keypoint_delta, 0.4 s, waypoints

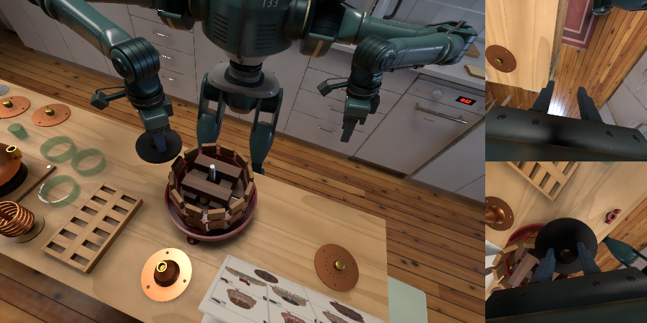R -163 437 376, -1 100 0, -51 0 86, 40. L 330 413 435, 19 98 -6, 34 0 94, 42. Base. Camera 653, 9 80 60, 99 -11 0

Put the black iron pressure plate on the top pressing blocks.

R608469459480499533521499466 L500500500501500500501500500 B500500500
